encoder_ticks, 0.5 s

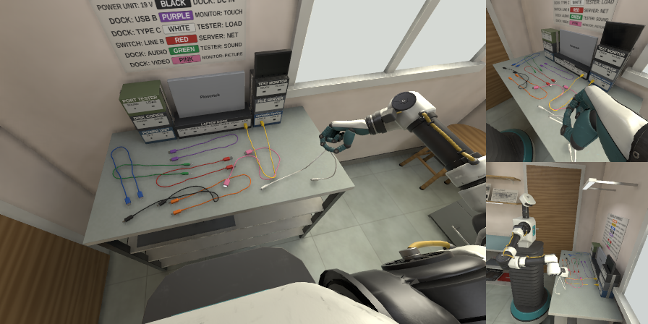R joints 6 69 98 111 -71 -13, 407 -377 1010, -25 49 -83, 89 45 1, 0, tips 17 39 107, 20 48 107, 7 44 63, -10 43 56, -22 42 51. Torso joints 396. Base. Head -13 52. Camera 69 -23 1490, 58 -13 -80, -22 -98 0
2115,2837,3158,3310,1240,1903,0,17,39,107,20,48,107,7,44,63,-10,43,56,-22,42,51,396,0,0,2048,1903,2644

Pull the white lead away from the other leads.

2114,2818,3123,3289,1228,1868,0,21,60,91,25,29,91,7,45,63,-11,44,56,-22,42,51,396,0,0,2048,1903,2644
